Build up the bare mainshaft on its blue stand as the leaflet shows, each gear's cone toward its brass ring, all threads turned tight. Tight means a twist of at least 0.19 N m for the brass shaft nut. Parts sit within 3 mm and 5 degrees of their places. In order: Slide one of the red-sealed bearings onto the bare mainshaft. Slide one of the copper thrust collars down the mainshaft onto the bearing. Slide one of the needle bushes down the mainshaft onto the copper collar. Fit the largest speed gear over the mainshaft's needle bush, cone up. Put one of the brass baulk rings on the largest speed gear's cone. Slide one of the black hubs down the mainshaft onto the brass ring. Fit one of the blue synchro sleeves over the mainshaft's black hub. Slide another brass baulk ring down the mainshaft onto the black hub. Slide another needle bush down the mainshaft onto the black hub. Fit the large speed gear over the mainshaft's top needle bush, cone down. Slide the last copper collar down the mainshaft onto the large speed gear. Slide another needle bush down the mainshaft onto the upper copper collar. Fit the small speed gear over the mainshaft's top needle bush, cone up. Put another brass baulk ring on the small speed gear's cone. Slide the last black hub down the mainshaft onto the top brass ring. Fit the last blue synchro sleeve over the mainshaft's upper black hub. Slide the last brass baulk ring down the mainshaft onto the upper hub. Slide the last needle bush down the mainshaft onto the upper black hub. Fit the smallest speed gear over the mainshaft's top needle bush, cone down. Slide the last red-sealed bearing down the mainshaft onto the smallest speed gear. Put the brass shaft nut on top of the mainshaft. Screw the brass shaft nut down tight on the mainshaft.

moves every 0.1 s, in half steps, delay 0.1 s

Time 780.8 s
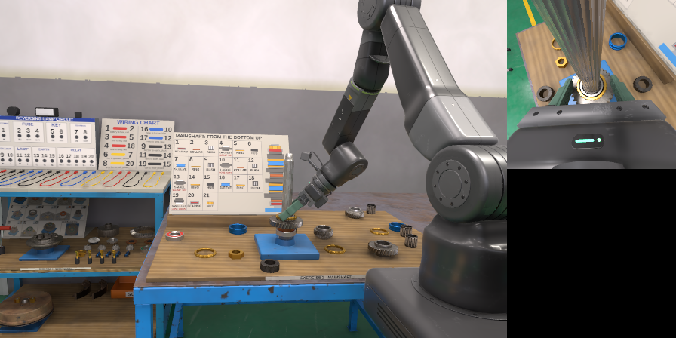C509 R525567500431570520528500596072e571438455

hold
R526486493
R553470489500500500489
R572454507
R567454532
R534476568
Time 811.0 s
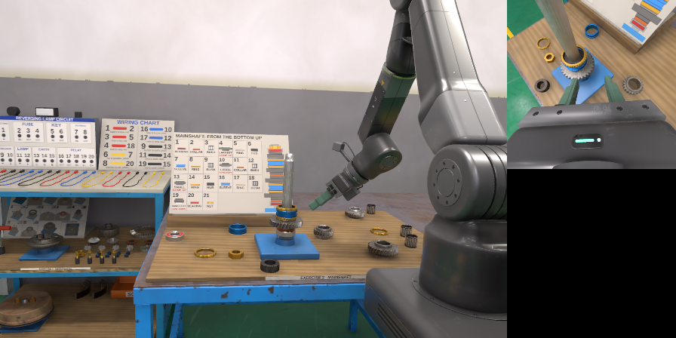C509 R549560499438569538552500585049e583429446

R606522520
R606522520
R604524521
R604524521
R604524521
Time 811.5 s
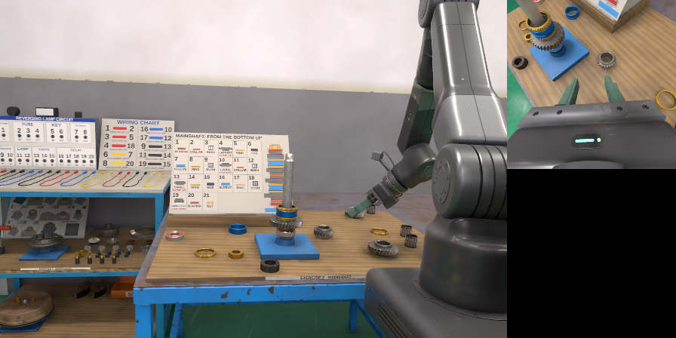C509 R577566505438569538552500585049e601435453

R604522521
R604522519
R604524519
R603524517
R594524515
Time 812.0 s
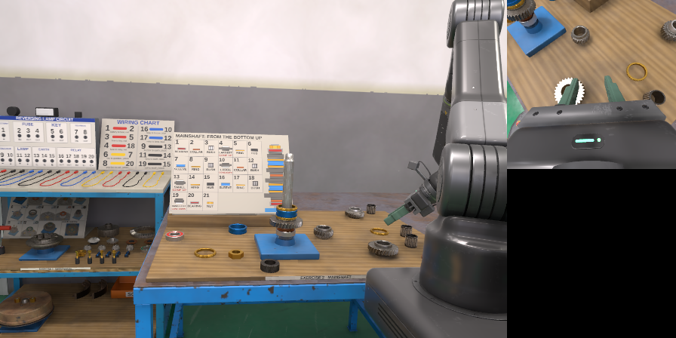C509 R608573511438569537552500585049e622446459

R584522512
R567520509
R549516506
R523510501
R507502501
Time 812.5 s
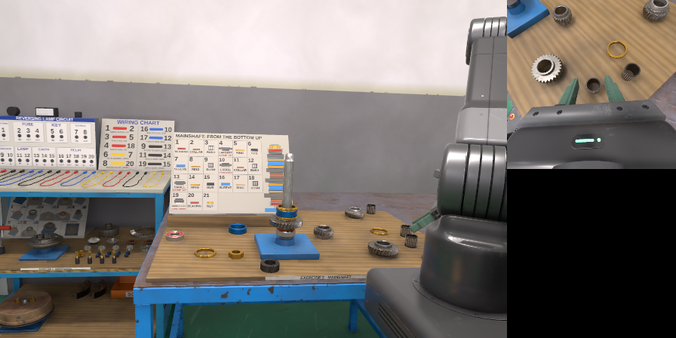C509 R624578513438569538552500585049e632453460

hold
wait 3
R496498497
hold
hold
R497500499
